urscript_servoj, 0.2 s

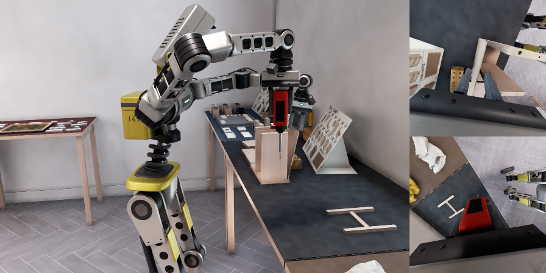R joints 139 34 -124 85 -51 92 134, 459 -201 1221, 1 0 -100, -100 8 -1, 42. L joints 100 39 -105 56 107 -98 -60, 532 331 1044, -19 -5 -98, -95 -25 20, 30. Torso joints 463. Base. Camera 439 -1331 1432, -19 95 -25, 98 18 -3
servoj([2.4287, 0.5873, -2.1584, 1.4783, -0.8950, 1.6069, 2.3458]) # right
rq_move(158) # right
servoj([1.7513, 0.6893, -1.8282, 0.9736, 1.8614, -1.7081, -1.0453]) # left
rq_move(185) # left
set_torso([0.463])
set_base([0.000, 0.000, 0.0000])

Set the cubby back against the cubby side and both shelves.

servoj([2.4303, 0.5865, -2.1574, 1.4763, -0.8939, 1.6097, 2.3454]) # right
rq_move(181) # right
servoj([1.7588, 0.6934, -1.8613, 0.9900, 1.8818, -1.6838, -1.0402]) # left
set_base([0.000, 0.000, 0.0001])
